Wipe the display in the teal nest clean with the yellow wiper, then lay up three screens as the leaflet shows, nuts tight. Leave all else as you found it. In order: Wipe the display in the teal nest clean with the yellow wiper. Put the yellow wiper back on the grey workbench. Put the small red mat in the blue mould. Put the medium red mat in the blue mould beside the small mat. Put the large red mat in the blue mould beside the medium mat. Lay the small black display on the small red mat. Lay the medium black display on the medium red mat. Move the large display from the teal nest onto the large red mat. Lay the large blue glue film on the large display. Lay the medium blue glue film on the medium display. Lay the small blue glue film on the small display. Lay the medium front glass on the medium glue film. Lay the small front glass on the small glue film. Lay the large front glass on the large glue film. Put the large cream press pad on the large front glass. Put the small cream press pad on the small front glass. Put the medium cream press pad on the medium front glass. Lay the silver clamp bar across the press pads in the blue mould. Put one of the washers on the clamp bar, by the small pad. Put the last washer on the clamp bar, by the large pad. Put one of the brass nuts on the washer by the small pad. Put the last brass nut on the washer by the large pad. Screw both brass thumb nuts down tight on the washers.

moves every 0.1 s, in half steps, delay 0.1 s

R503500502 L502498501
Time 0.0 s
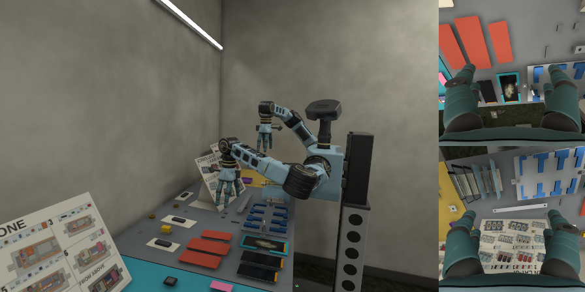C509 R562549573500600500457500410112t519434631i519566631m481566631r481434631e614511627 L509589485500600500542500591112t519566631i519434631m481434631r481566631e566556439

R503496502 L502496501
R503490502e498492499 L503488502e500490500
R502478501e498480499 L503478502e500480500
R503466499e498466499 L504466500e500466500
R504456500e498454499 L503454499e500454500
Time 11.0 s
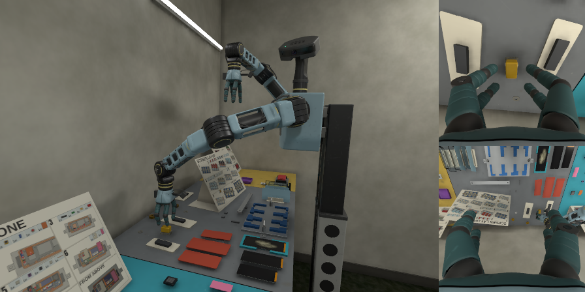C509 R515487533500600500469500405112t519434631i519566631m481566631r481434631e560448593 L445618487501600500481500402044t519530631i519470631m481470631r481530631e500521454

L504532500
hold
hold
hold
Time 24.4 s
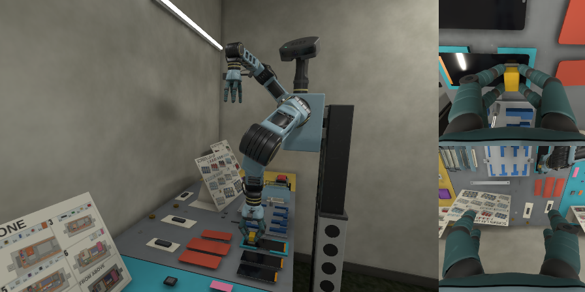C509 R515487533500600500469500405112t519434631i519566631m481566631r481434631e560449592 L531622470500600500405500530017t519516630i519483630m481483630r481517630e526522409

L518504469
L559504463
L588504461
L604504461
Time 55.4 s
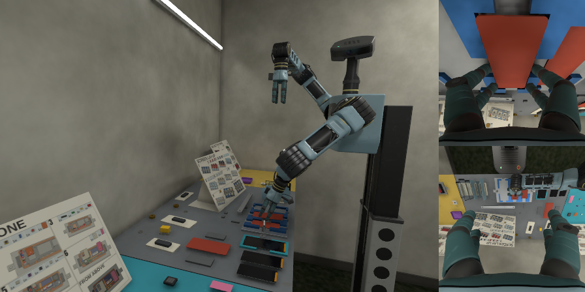C509 R567487527500600500469500405112t519434631i519566631m481566631r481434631e612448587 L557622524463592512469500405063t518539631i519459631m481466631r481534631e563542448

Lt500502500i500499500m500493500r500506500
Li500501500
hold
Lr500502500
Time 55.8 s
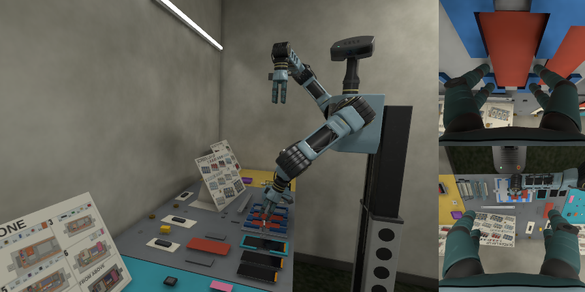C509 R567487527500600500469500405112t519434631i519566631m481566631r481434631e612448587 L557622524463592512469500405068t518542631i519458631m481459631r481540631e563542448

hold
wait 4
L503484499
L503468499
L501440498e480474491
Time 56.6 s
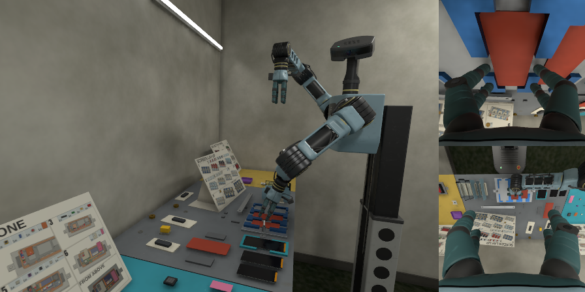C509 R567487527500600500469500405112t519434631i519566631m481566631r481434631e612448587 L557620524463592512469500405068t518542631i519458631m481459631r481541631e563541448

L496422495t500506500i500494500m500493500r500506500
L482426480498502499500r500507500
L466444459497504498500
L442470433498506496500
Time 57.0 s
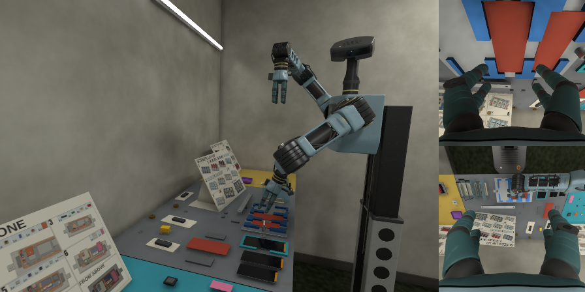C509 R567487527500600500469500405112t519434631i519566631m481566631r481434631e612448587 L553608520464593512468500405078t518547631i519453631m481453631r481547631e559536443

L426488412498508496500
L414500398498510496500i500499500
L408504392498510496500
L406506391498510496500
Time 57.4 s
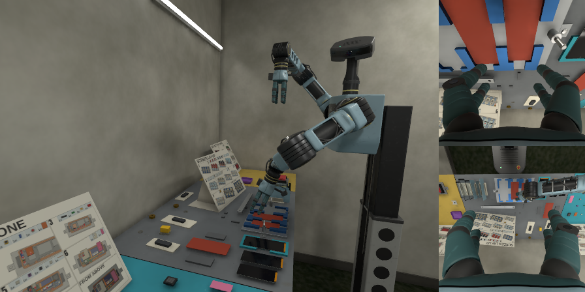C509 R567487527500600500469500405112t519434631i519566631m481566631r481434631e612448587 L539608504467594513463500407079t518548631i519452631m481452631r481548631e560528429

L406504391498510496500e519448428
L406504391498510496500
L406504391498510496500
L406504391498510496500
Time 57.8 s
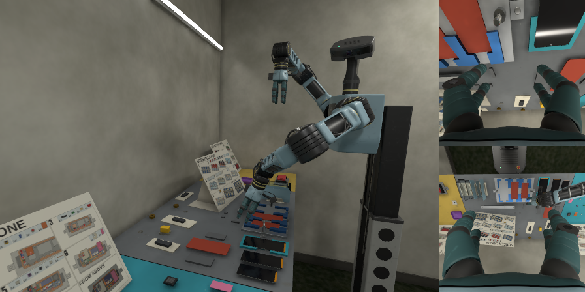C509 R567487527500600500469500405112t519434631i519566631m481566631r481434631e612448587 L526609489470594513458499409079t518548631i519452631m481452631r481548631e564521418

L408504392498510496500
L407504394498510496500
L409504395499510497500
L415502404499510497500
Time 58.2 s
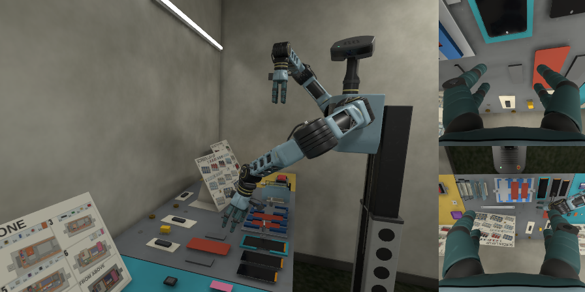C509 R567487527500600500469500405112t519434631i519566631m481566631r481434631e612448587 L509611469474596514452500412079t518548631i519452631m481452631r481548631e566517413

L426500417498508499500
L446500438498506499500
L465500456498504499500
L481500477
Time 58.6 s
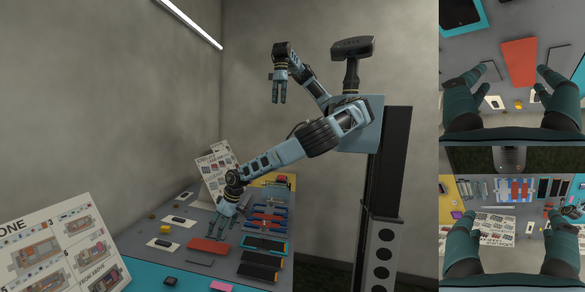C509 R567487527500600500469500405112t519434631i519566631m481566631r481434631e612448587 L500611459476596515449501414079t518548631i519452631m481452631r481548631e566517413

hold
L499498497
hold
hold
hold
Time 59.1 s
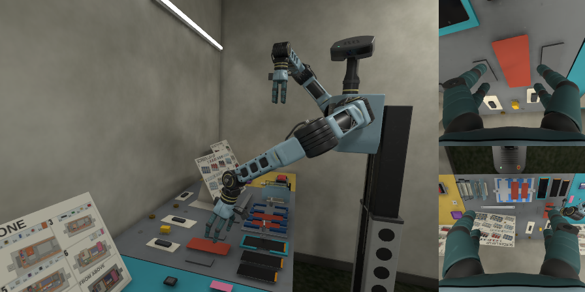C509 R567487527500600500469500405112t519434631i519566631m481566631r481434631e612448587 L499611458476596515449500414079t518548631i519452631m481452631r481548631e566517413

hold
L492506505
L480518511
L458534517e467526555
L443550522499502502500
L443556522
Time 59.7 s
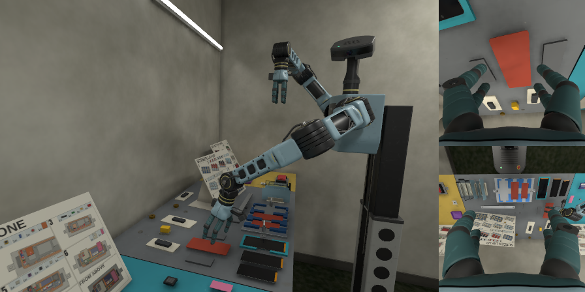C509 R567487527500600500469500405112t519434631i519566631m481566631r481434631e612448587 L494616460476596515448501414079t518548631i519452631m481452631r481548631e562520420

L455554517
L472544512
L490532506
L499518502
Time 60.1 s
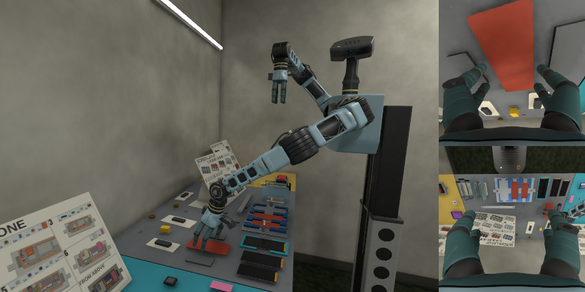C509 R567487527500600500468500405112t519434631i519566631m481566631r481434631e612448587 L488624462476596515448500415079t518548631i519452631m481452631r481548631e559527430

hold
hold
hold
Lt500501500
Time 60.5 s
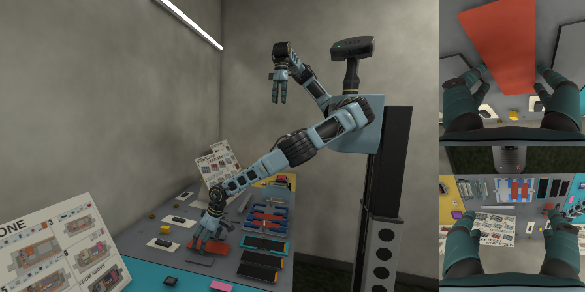C509 R567487527500600500469500405112t519434631i519566631m481566631r481434631e612448587 L488625462476596515448500415080t518548631i519452631m481452631r481548631e559528431

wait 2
Lt500496500i500505500m500505500r500495500
hold
Lt500495500m500505500r500495500
Lt500495500i500505500m500504500r500496500
Lt500497500m500504500r500496500
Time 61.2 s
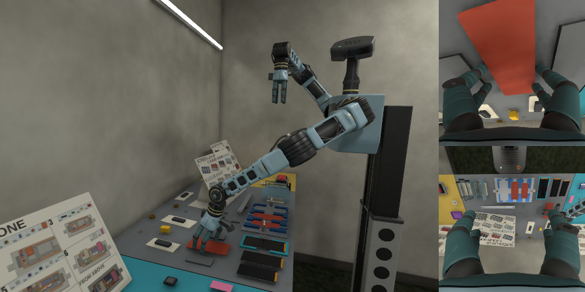C509 R567487527500600500469500405112t519434631i519566631m481566631r481434631e612448587 L488625462476596515448500415074t518544631i519454631m481457631r481543631e559528431

Li500505500m500504500
Lt500497500i500505500m500504500r500497500
Li500505500r500497500
L503492502
L503480502
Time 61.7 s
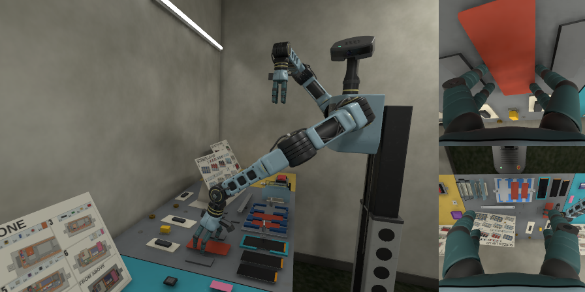C509 R567487527500600500469500405112t519434631i519566631m481566631r481434631e612448587 L488625462476596515448500415072t518543631i519456631m481462631r481540631e559528431

L503456502t500496500i500505500m500501500r500498500
L503428502
L515418514t500497500
L532426533r500501500
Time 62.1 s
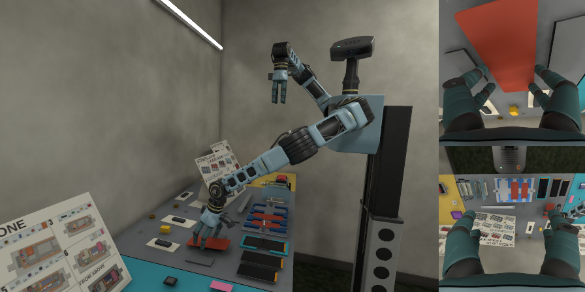C509 R567487527500600500469500405112t519434631i519566631m481566631r481434631e612448587 L488618463475596515448499415071t518543631i519456631m481462631r481538631e560522425

L554448558t500498500i500504500m500499500e501464475
L578470581501500498500
L593484599
L602492607i500503500r500501500
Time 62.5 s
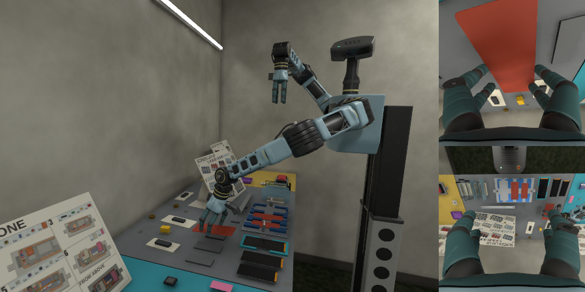C509 R567487527500600500469500405112t519434631i519566631m481566631r481434631e612448587 L498610474475596515448500415071t518543631i519456631m481462631r481538631e560518421

L604494610m500499500
L606494611501500498500
L606494611e483510536
L606494611
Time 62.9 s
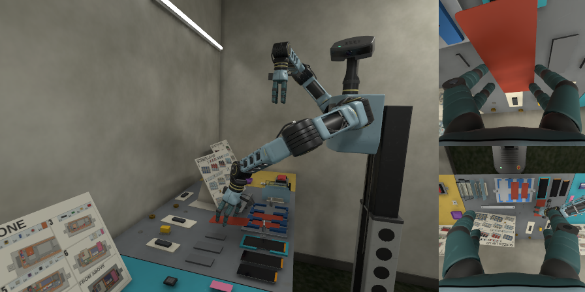C509 R567487527500600500469500405112t519434631i519566631m481566631r481434631e612448587 L514609491476596515448500414071t518543631i519456631m481461631r481539631e559519424

L604494610
L604494610i500504500
L604494610501498498500m500501500
L604494610r500499500
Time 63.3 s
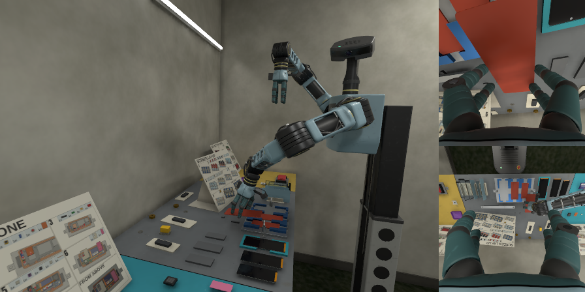C509 R567487527500600500469500405112t519434631i519566631m481566631r481434631e612448587 L530609509476596515449500414071t518543631i519456631m481461631r481539631e556522433

L604494610
L604494610e493532595
L604494610r500501500e496528605
L604494610m500499500
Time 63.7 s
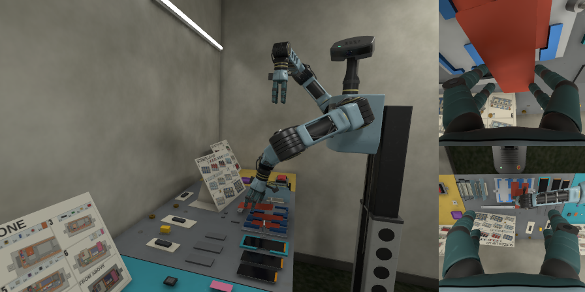C509 R567487527500600500469500405112t519434631i519566631m481566631r481434631e612448587 L545608525476596515449501414071t518543631i519456631m481462631r481538631e554528448

L600498606
L592506596
L573524578
L550548553
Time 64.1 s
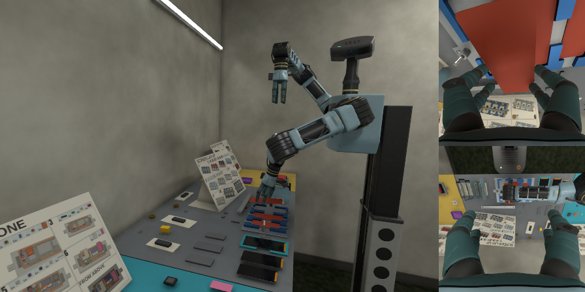C509 R567487527500600500469500405112t519434631i519566631m481566631r481434631e612448587 L560609542476596514449500414071t518543631i519456631m481461631r481539631e557533464

L528560531m500501500r500499500
L513556513
L505540503t500497500i500505500
L501522498
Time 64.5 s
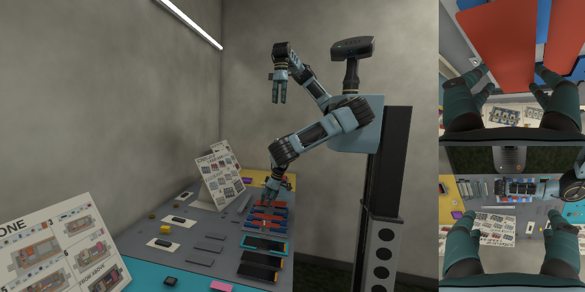C509 R567487527500600500469500405112t519434631i519566631m481566631r481434631e612448587 L565618547476596515449501414071t518543631i519456631m481462631r481539631e561538470

Lt500498500i500504500
hold
Lm500499500r500501500
hold
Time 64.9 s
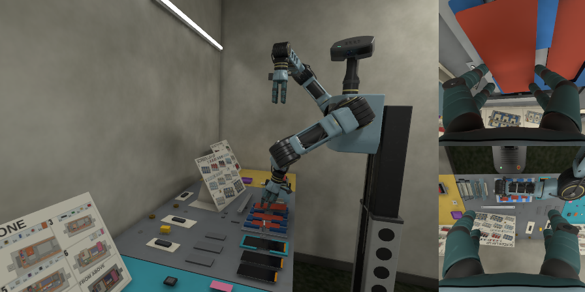C509 R567487527500600500469500405112t519434631i519566631m481566631r481434631e612448587 L565619547476596515449501414071t518543631i519456631m481462631r481539631e561538470

Li500503500
hold
hold
Li500504501
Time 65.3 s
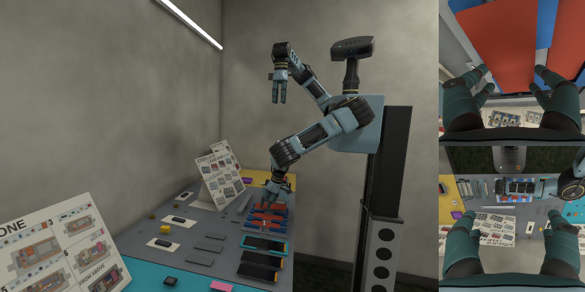C509 R567487527500600500469500405112t519434631i519566631m481566631r481434631e612448587 L565619547476596515449501414071t518543631i519456631m481461631r481539631e561538470

Lm500501500r500499500
Lt500497500
Li500505500m500502500r500498500
hold
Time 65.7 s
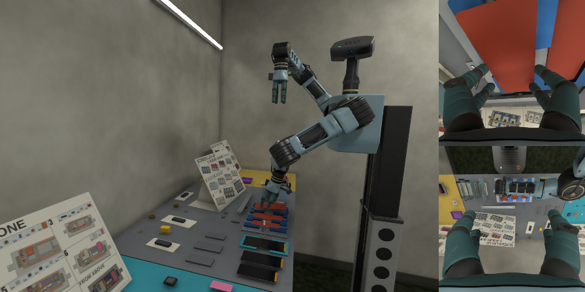C509 R567487527500600500469500405112t519434631i519566631m481566631r481434631e612448587 L565619547476596515449501414071t518543631i519456631m481462631r481539631e561538470

hold
L501502498502500504500m500499500r500501500
L502508497505500508500i500504500r500501500
L502514497505500508500t500498500i500503500
L502516497503500506500r500501500
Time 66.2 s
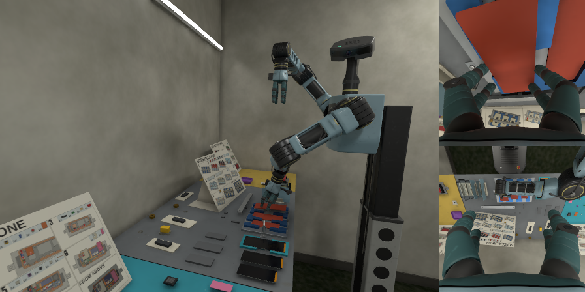C509 R567487527500600500469500405112t519434631i519566631m481566631r481434631e612448587 L564620547474595516449501414071t518543631i519456631m481462631r481538631e562539469

L503512499m500499500
hold
L502502501
L501500503
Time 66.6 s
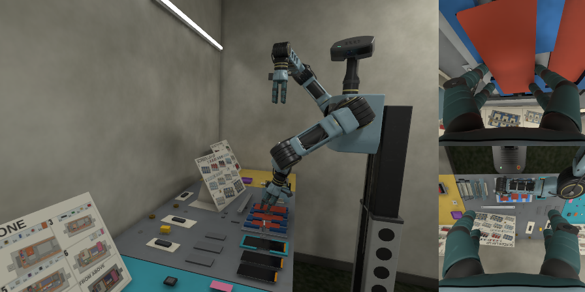C509 R567487527500600500469500405112t519434631i519566631m481566631r481434631e612448587 L564622547472595517449501414071t518543631i519456631m481462631r481539631e562540469

L499500502i500504500
hold
L500498500m500501500
hold
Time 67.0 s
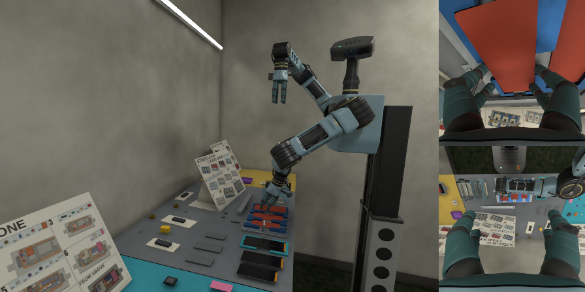C509 R567487527500600500469500405112t519434631i519566631m481566631r481434631e612448587 L564622547472595517449501414071t518543631i519456631m481462631r481539631e562540470

hold
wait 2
Lt500499500i500502500
Lt500501500i500501500
Lt500502500i500498500m500498500r500502500
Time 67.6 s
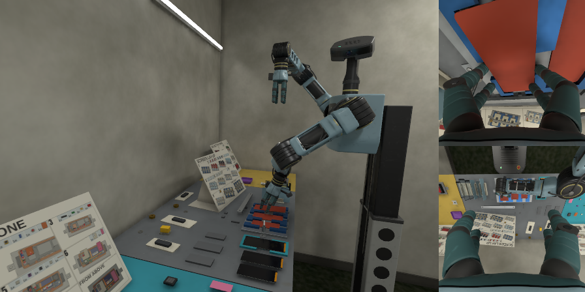C509 R567487527500600500469500405112t519434631i519566631m481566631r481434631e612448587 L564622547472595517449501414072t518544631i519456631m481462631r481539631e562540469

Lt500504500i500496500m500495500r500505500
Lt500504500i500495500m500495500r500505500
Lt500502500i500499500m500493500r500506500
hold
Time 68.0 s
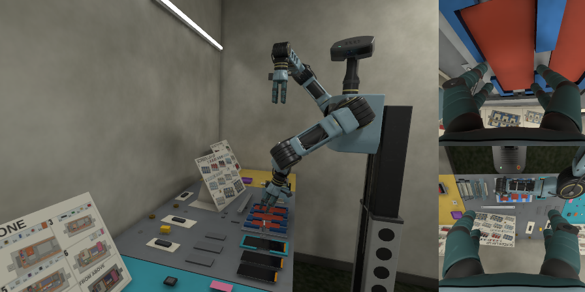C509 R567487527500600500469500405112t519434631i519566631m481566631r481434631e612448587 L564622547472595517449501414078t518547631i519453631m481457631r481544631e562540469

Lr500503500
hold
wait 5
L501486498
L501470498
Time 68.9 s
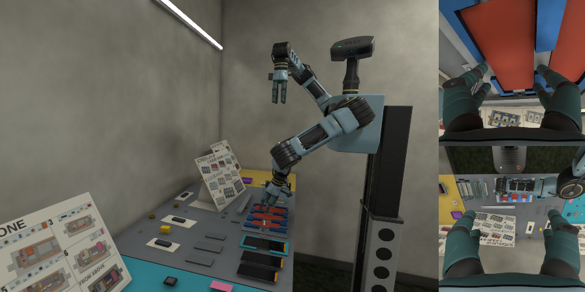C509 R567487527500600500469500405112t519434631i519566631m481566631r481434631e612448587 L564622547472595517449501414078t518547631i519453631m481454631r481546631e562540469

L501442498e479472492
L499422495t500494500i500505500m500505500r500495500e472464488
L493418477500498500500e469460470
L486430452500496500500t500494500i500505500m500505500r500495500e470464448
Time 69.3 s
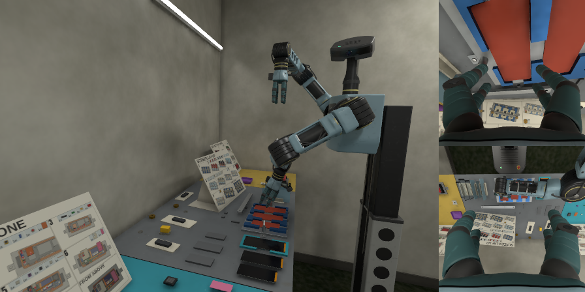C509 R567487528500600500469500405112t519434631i519566631m481566631r481434631e612448587 L563610545472594518449501414069t518542631i519457631m481458631r481543631e558535467

L479454418t500499500i500501500m500501500r500499500e475468420
L474474390499494502500t500497500i500504500m500504500r500496500e482472397
L473490373499494502500i500503500m500503500r500497500e491472381
L474500364499492502500t500497500i500504500m500504500r500496500e502474374
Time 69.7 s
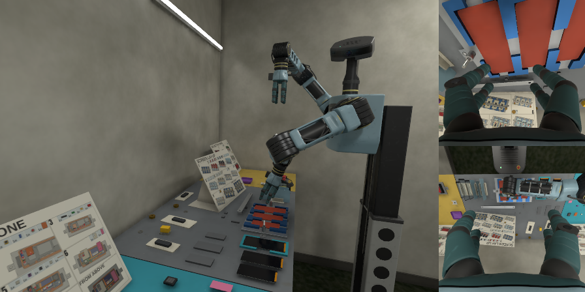C509 R567487527500600500469500405112t519434631i519566631m481566631r481434631e612448587 L559605529471594517452501412063t518539631i519460631m481461631r481539631e555530452

L475504362499492502500t500499500i500501500m500501500r500499500e512472373
L477506361499492502500e522468372
L477506361e532464375
L479508362499494502500e543460377
